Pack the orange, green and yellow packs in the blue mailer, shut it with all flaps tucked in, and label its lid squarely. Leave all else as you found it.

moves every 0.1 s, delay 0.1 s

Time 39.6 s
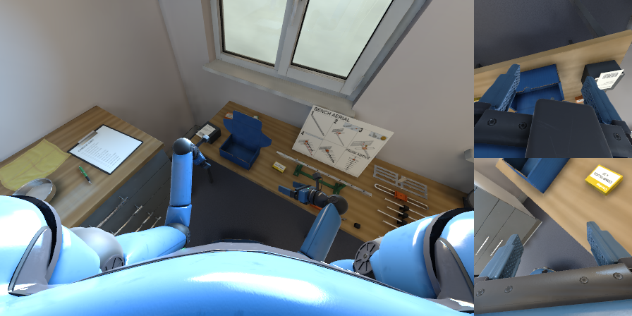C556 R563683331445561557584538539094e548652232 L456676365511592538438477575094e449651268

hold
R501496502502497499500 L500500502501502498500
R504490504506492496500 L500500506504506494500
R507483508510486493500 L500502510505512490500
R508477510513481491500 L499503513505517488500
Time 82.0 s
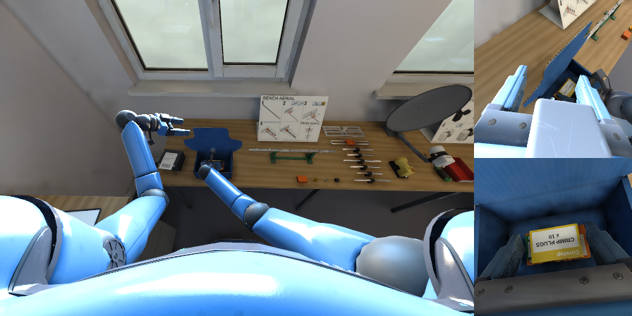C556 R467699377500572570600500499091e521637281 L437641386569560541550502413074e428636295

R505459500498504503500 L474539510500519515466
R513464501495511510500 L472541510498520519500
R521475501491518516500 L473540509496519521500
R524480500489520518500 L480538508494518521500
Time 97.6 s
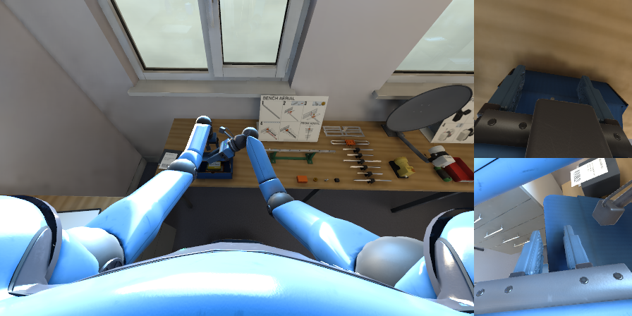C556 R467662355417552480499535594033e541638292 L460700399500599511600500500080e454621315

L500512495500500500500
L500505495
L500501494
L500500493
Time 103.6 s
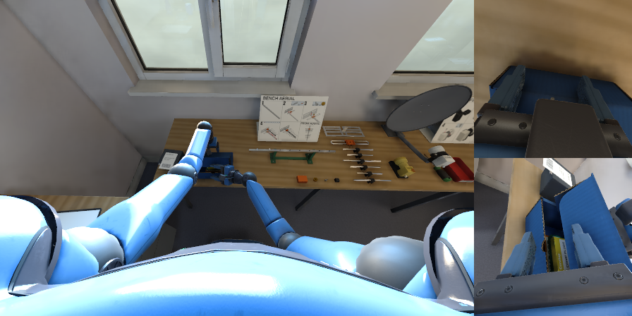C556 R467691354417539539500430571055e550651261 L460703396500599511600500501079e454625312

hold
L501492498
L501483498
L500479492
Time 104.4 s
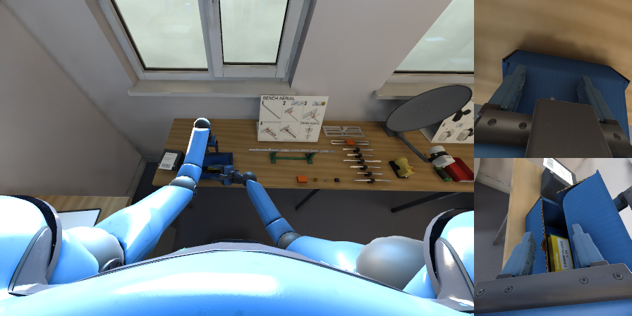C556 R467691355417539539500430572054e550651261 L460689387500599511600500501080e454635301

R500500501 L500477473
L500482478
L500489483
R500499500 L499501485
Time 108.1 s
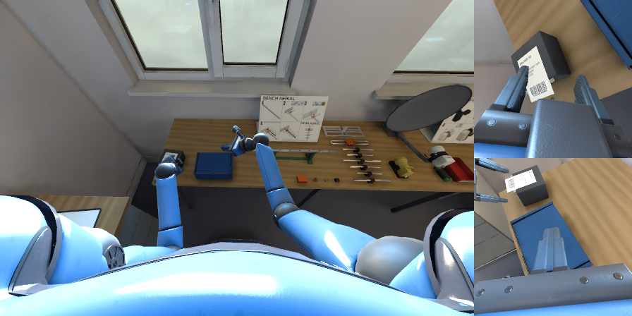C556 R482668377423557527532500595000e547644284 L414686363482570569547568443058e450653246

L469504486507519520500
L471504486507518520500
L473504488508515520500
L481508495506509516500
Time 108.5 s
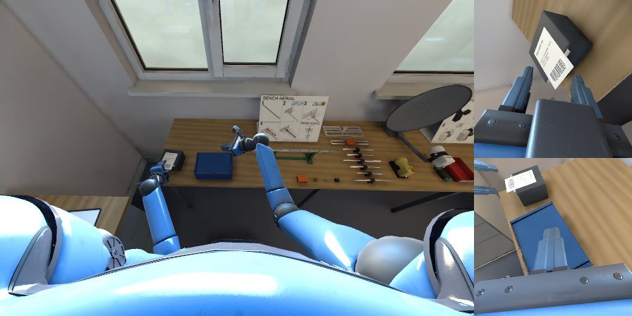C556 R482668377423557527532500595000e547644284 L401688357484557581508582444058e453653241

L489512503503504509500
L495508505501502504500
L499503502
hold
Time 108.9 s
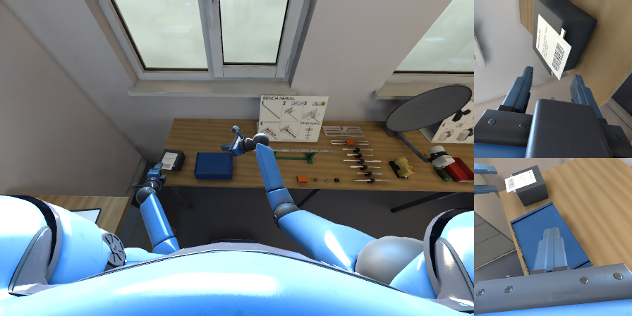C556 R482668377423557527532500595000e547644284 L396691357483551584494585447058e452653243

hold
hold
hold
L500503507
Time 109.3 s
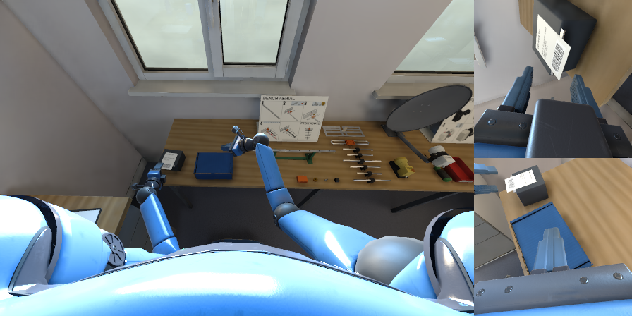C556 R482668377423557527532500595000e547644284 L396691357483551584494585447058e452653243

L500506513501501500500
L501508515
L502508513
L501506512
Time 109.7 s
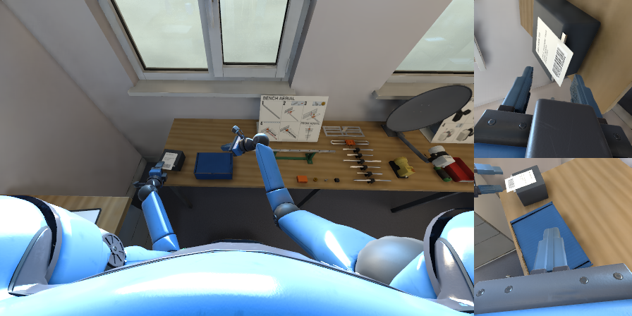C556 R482668377423557527532500595000e547644284 L397694363484551585493585448058e449653247

L501505509
L501503505
hold
hold
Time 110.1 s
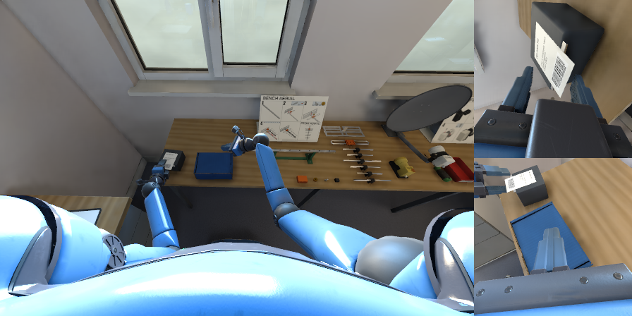C556 R482668377423557527532500595000e547644284 L397696366484551585493585448058e448653249

L500500499500500500460
L500500500500500500460
L500500500500500500460
hold
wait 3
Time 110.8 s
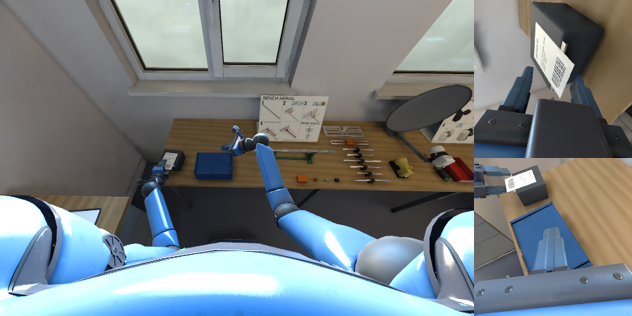C556 R482668377423557527532500595000e547644284 L397696366484551585493585448056e448653249

L500499500500500500460
L500499500500500500465
hold
hold
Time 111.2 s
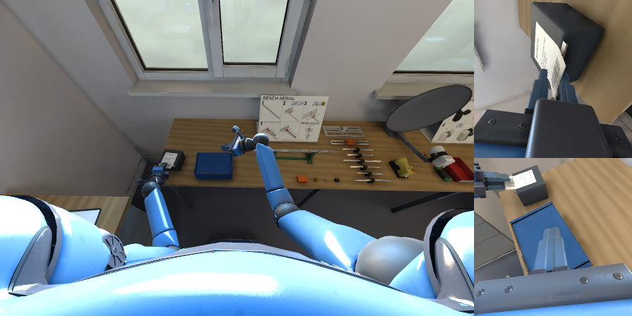C556 R482668377423557527532500595000e547644284 L397696366484551585493585448014e448653249

hold
hold
hold
L500489499
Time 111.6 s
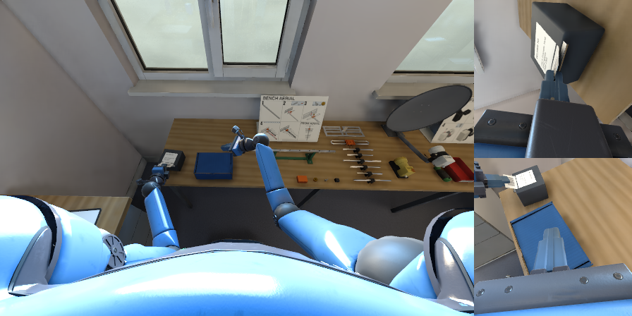C556 R482668377423557527532500595000e547644284 L397696366484551585494585448000e448653249

L500476499
L500463497
L501452496
L508450493499499499500
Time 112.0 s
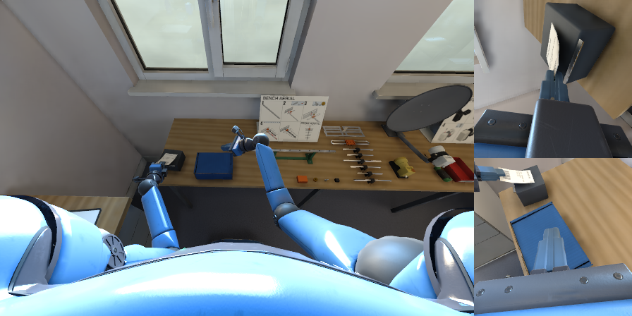C556 R482668377423557527532500595000e547644284 L397684365484551585493585448000e449653247

L519457492499498499500
L537477495501497500500
L553496499502496500500
L561504500503496500500
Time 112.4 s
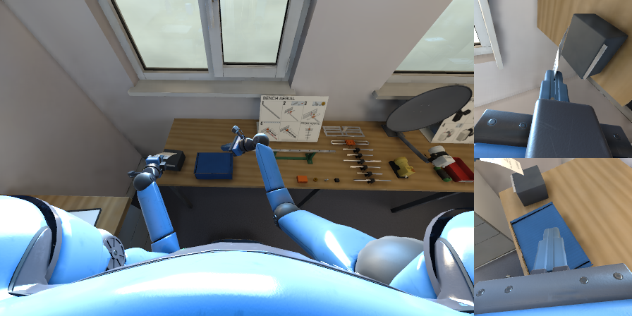C556 R482668377423557527532500595000e547644284 L409670363481551584496585447000e452653240

L562504500505497500500
L561506500505498499500
R500500500 L561508501505498499500
L561508501505498500500
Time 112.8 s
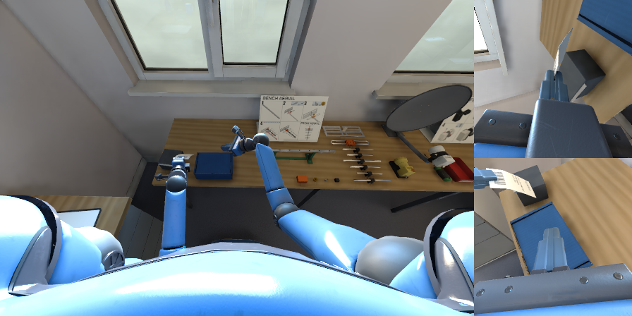C556 R482668377423557527532500595000e547644284 L436672363476546586499588453000e449652233

L559508501506498500500
L552507501507499499500
L544507500507499499500
L529510498505499500500
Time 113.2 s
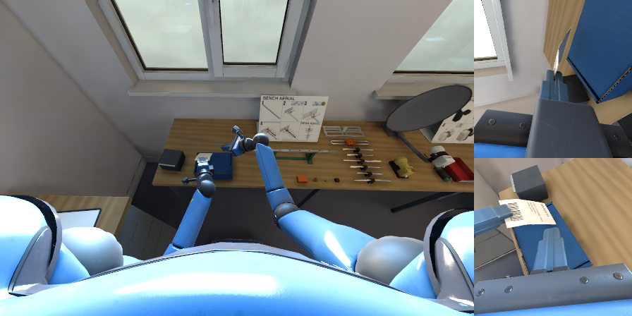C556 R482668377423557527532500595000e547644284 L460675364474537589500592461000e446653238

L516512499503500500500
L506509499502501499500
hold
hold
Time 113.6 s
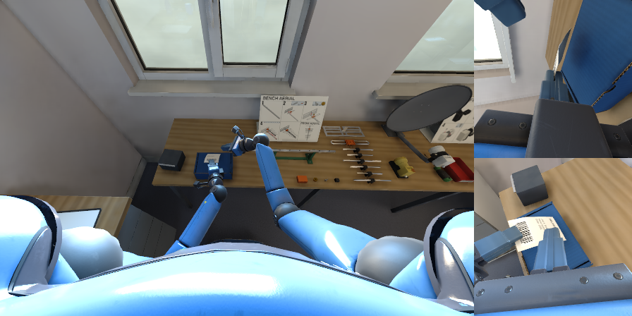C556 R482668377423557527532500595000e547644284 L467679363474533591500594466000e446653239

hold
R493508502 L500507501
R486518505 L499515501499499501500
R481523507 L499517500
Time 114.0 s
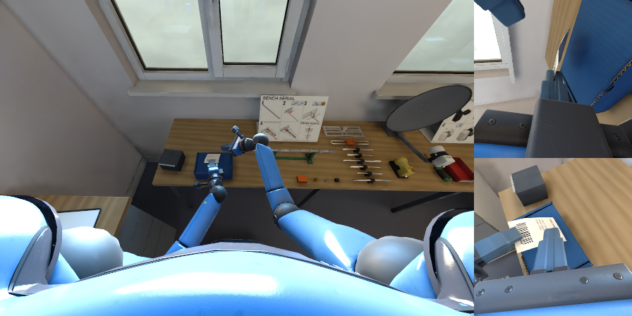C556 R479671378422557527532500595000e546643286 L466681364473533590500594466000e446653240

R479525507 L500516500500500500500
R479525507500501500500 L500515500
R479525506 L500514500
R483524506 L500513500
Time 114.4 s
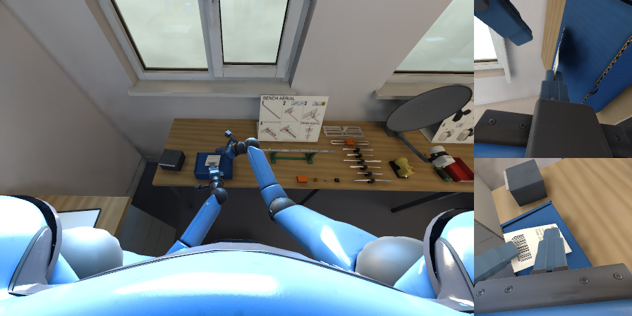C556 R470682380423557527533500594000e541639290 L466688364473533590500594465000e447653241

R487523504 L500511500
R493521502 L500507500
R496517501
R499515500
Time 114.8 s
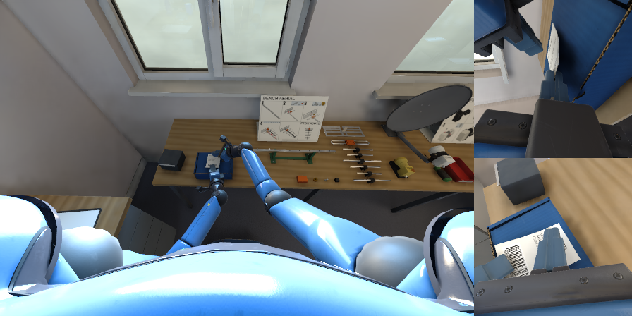C556 R465692382423557527533500594000e538636294 L466692364473533590500594465000e447653241

R500513500 L500499499500500500514
R501508500
hold
hold
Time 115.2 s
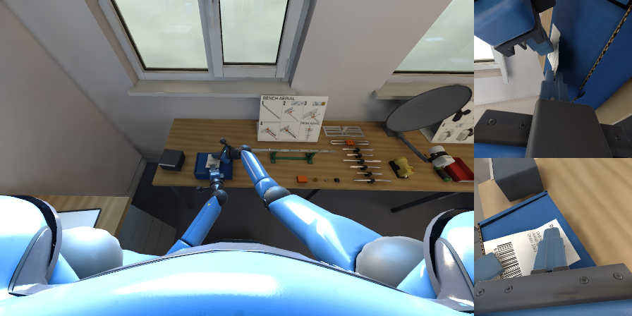C556 R465695383422557527533500594000e538635296 L466692364473533590500594466000e447653242

hold
hold
L500500498
L500500493
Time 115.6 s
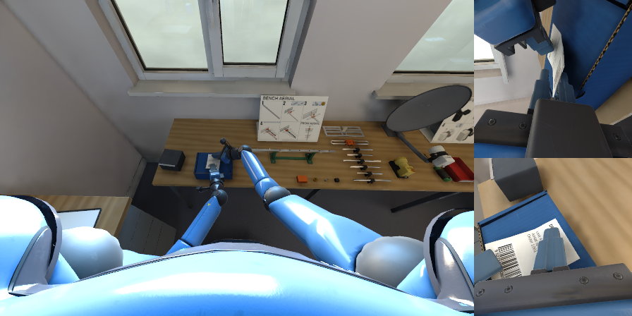C556 R465695383422557528533500594000e538635296 L466692364473533590500594466014e447653242

L500499487
L500497484
L499495483
R500499498 L500489483
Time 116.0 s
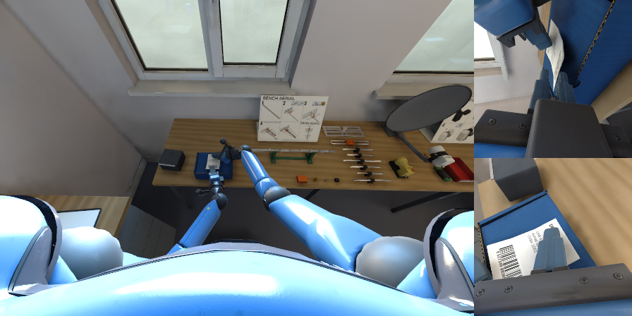C556 R465695383422557528533500594000e538635296 L466691358473533590500594465014e444652236

R500495496 L500484484
R499493486 L500483487
R500496475 L500486490
R500502478 L500492493
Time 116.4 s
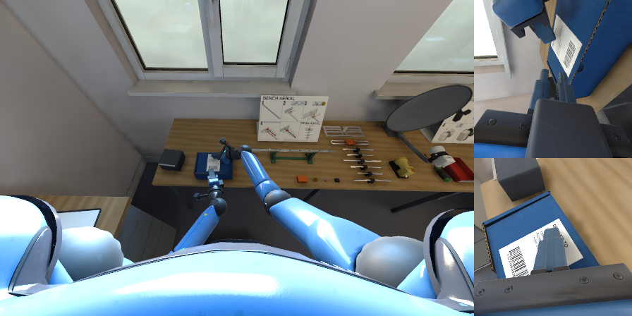C556 R465693378423557527533500594000e540640288 L466685351473534590500594465014e440651231

R500506488
R500507496
R500507499
R500504501
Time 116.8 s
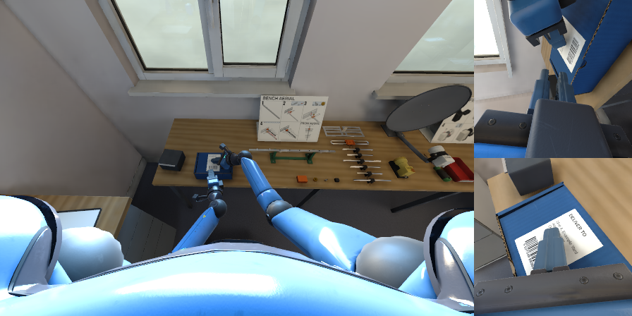C556 R465695374423557527533500594000e540642286 L466684350473533590500594465014e439651231

R500503499
R500499498
R500494497
R500493487
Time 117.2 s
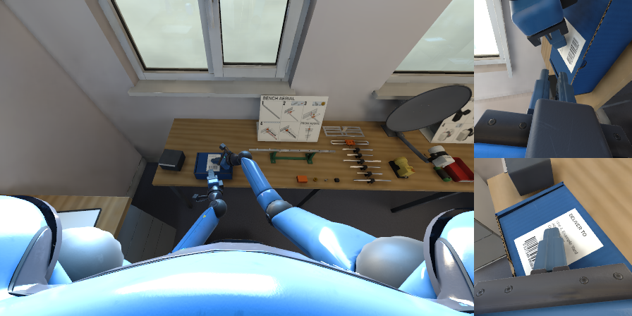C556 R465695373423557527533500594000e541642285 L466684350473533590500594465014e439651231

R500497475
R500502478
R500505488
R500507496
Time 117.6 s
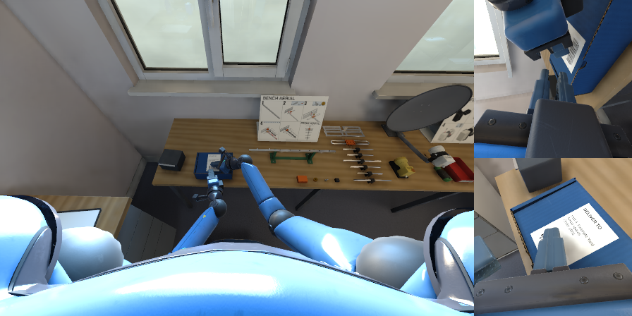C556 R465694365423557527533500594000e543646278 L466684350473533590500594466014e439651231

R500507500
R499504501
R500504499
hold
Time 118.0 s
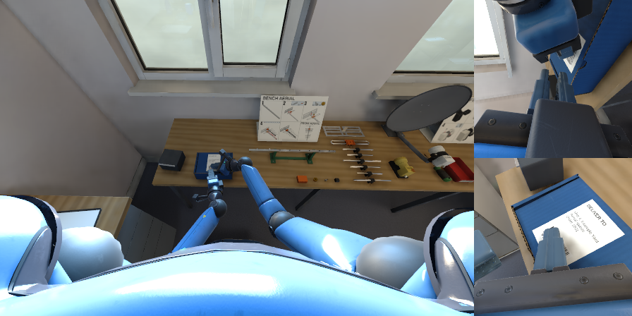C556 R465696365422557528533500594000e543646277 L466684350473533590500594465014e439651231

hold
hold
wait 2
R502492498499500499510 L500493500500500500503
R506479497499500499528 L500486499500500500518
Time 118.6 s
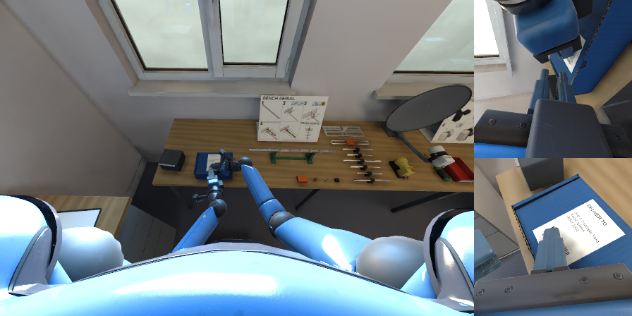C556 R466695364423557527533500594000e543646277 L466683350473533590500594466014e439651231

R515465495 L501482495
R525460491500500500540 L503481491500500500532
R530459489500500500533 L503481489
R529462489500500500530 L503482489500500500519
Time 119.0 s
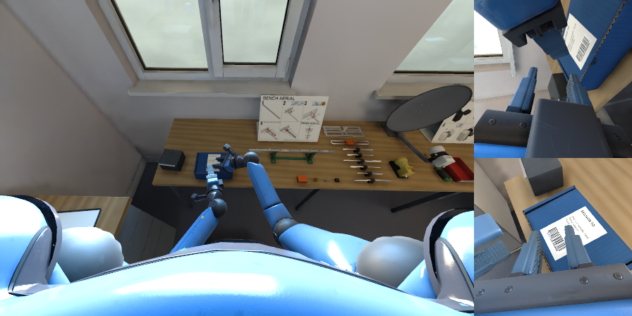C556 R475678361423558527534500594050e548649270 L467675347473533590500594465052e437651229

R523471491 L503486490
R515481494 L502490493
R508490498 L501495496
hold
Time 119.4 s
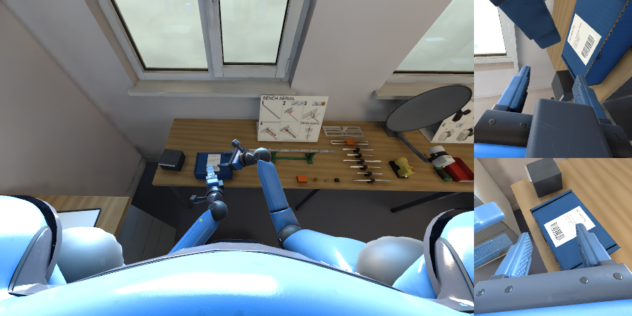C556 R483669359423558528534500594065e551650267 L468670343473534590500594465065e435650228

L500500500
hold
hold
hold
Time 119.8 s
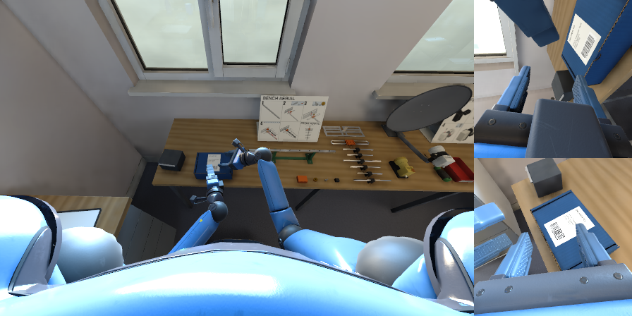C556 R483669359423558527533500594065e551650267 L468670343473533590500594465065e435650227

hold
hold
hold
hold
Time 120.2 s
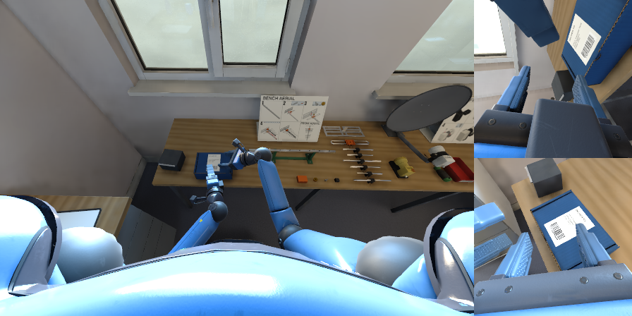C556 R483669359423558527533500594065e551650267 L468670343473533590500594465065e435650227

done
